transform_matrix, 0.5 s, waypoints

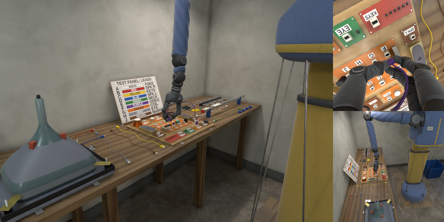R 171 -768 807, 17 -12 -98, 91 -37 20, 0, tips 0 -8 174, 15 20 179, -15 0 174. Base. Camera 960 194 1232, -59 -75 -29, -78 62 0
matrix: 0.382 0.908 0.170 0.171 0.923 -0.367 -0.117 -0.768 -0.044 0.201 -0.979 0.807; gripper: 0.000; thumb: 0.000 -0.008 0.174; index: 0.015 0.020 0.179; middle: -0.015 0.000 0.174
base: 0.000 0.000 0.000

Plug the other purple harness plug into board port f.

matrix: 0.383 0.907 0.175 0.171 0.923 -0.366 -0.119 -0.765 -0.044 0.208 -0.977 0.799; thumb: 0.000 0.012 0.162; index: 0.015 -0.005 0.168; middle: -0.015 -0.010 0.169
